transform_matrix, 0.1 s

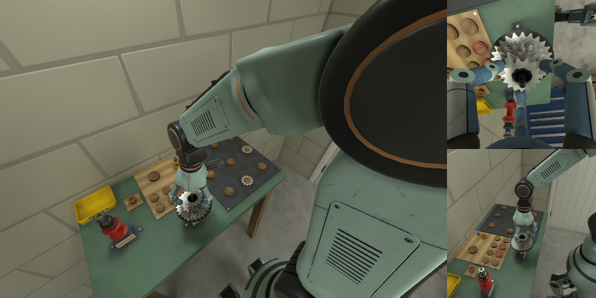R 322 85 148, 0 11 -99, -80 60 6, 61, tips 0 -37 147, 34 19 147, -35 19 147. Base. Camera 39 163 645, 57 -40 -71, -58 -82 0
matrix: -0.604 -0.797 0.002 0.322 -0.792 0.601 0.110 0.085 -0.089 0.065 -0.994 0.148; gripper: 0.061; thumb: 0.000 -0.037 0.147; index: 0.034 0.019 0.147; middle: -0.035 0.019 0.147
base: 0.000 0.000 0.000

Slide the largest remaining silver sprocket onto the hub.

matrix: -0.604 -0.797 0.003 0.322 -0.792 0.601 0.110 0.087 -0.089 0.064 -0.994 0.148; gripper: 0.046; thumb: 0.000 -0.034 0.146; index: 0.029 0.017 0.146; middle: -0.031 0.017 0.147
